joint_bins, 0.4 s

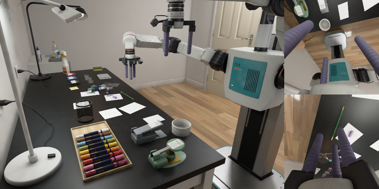R joints 125 69 63 85 61 120 171, 596 -511 140, -1 0 -100, 30 95 0, 44. L joints 154 -9 32 60 31 -114 69, 592 -40 372, 0 0 -100, 0 -100 0, 116. Torso joints 545. Camera 1068 628 488, -41 -84 -36, -90 44 0

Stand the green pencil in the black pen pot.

81 130 175 124 109 131 131 96 127 128 128 127 129 127 129 255 127
